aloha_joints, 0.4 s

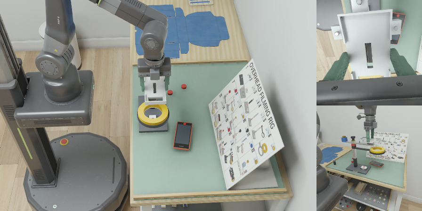R joints 14 20 97 0 63 75, 434 -164 293, 0 -1 -100, 100 1 0, 73. Torso joints 483. Base. Camera 411 -1125 1285, 2 66 -75, 100 -4 -1
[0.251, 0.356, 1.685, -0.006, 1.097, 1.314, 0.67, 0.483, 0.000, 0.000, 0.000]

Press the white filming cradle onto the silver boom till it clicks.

[0.263, 0.361, 1.721, -0.009, 1.060, 1.303, 0.58, 0.483, 0.000, 0.000, 0.000]
